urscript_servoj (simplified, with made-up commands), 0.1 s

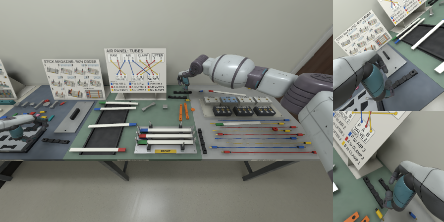R joints 104 35 -91 77 70 -48 25, 907 -123 920, -2 1 -100, 92 40 -1, 13, tips 24 35 134, 26 83 135, 8 54 93. L joints 107 103 -103 103 98 -34 -16, 509 679 907, 0 0 -100, -99 17 0, 14, tips 24 -34 133, 26 -83 135, 9 -54 93. Torso joints 474. Base. Head 0 48. Camera 198 -1 1433, 67 0 -74, 0 -100 0
right: servoj([1.8156, 0.6165, -1.5852, 1.3492, 1.2147, -0.8373, 0.4404])
right: rq_move(226)
right: set_thumb([0.024, 0.035, 0.134])
right: set_index([0.026, 0.083, 0.135])
right: set_middle([0.008, 0.054, 0.093])
left: servoj([1.8611, 1.8061, -1.7971, 1.8005, 1.7031, -0.5979, -0.2849])
left: rq_move(225)
left: set_thumb([0.024, -0.034, 0.133])
left: set_index([0.026, -0.083, 0.135])
left: set_middle([0.009, -0.054, 0.093])
set_torso([0.474])
set_base([0.000, 0.000, 0.0000])
set_head([-0.0010, 0.8362])

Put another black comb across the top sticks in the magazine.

right: servoj([1.8065, 0.6021, -1.6109, 1.4098, 0.9727, -0.9434, 0.8684])
right: set_thumb([0.024, 0.034, 0.134])
right: set_index([0.026, 0.082, 0.136])
right: set_middle([0.009, 0.054, 0.093])
left: servoj([1.8170, 1.7902, -1.8224, 1.8063, 1.5869, -0.5223, -0.1307])
left: rq_move(224)
left: set_index([0.025, -0.083, 0.136])
left: set_middle([0.008, -0.054, 0.093])
set_torso([0.476])
set_base([0.000, 0.000, -0.0001])
set_head([-0.0004, 0.8348])
